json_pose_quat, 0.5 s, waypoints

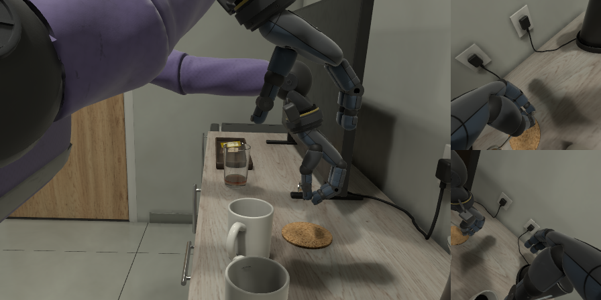R 494 55 291, 0 0 -100, 100 0 0, 83, tips 17 -11 104, 26 92 107, 7 92 107. L 566 230 117, -27 -11 -96, -96 11 25, 0, tips 17 -32 105, 26 -45 106, 7 -45 106. Camera 394 -367 371, 3 96 -29, 100 -2 3
{"right": {"position": [0.494, 0.055, 0.291], "rotation": [0.000, 0.707, 0.707, -0.002], "gripper": 0.083, "thumb": [0.017, -0.011, 0.104], "index": [0.026, 0.092, 0.107], "middle": [0.007, 0.092, 0.107]}, "left": {"position": [0.566, 0.230, 0.117], "rotation": [0.139, 0.666, -0.732, -0.048], "gripper": 0.000, "thumb": [0.017, -0.032, 0.105], "index": [0.026, -0.045, 0.106], "middle": [0.007, -0.045, 0.106]}}

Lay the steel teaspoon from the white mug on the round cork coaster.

{"right": {"rotation": [0.000, 0.707, 0.707, -0.001]}, "left": {"position": [0.573, 0.232, 0.061], "rotation": [0.061, 0.652, -0.749, -0.103], "thumb": [0.018, -0.042, 0.102], "index": [0.026, -0.037, 0.102], "middle": [0.007, -0.042, 0.105]}}
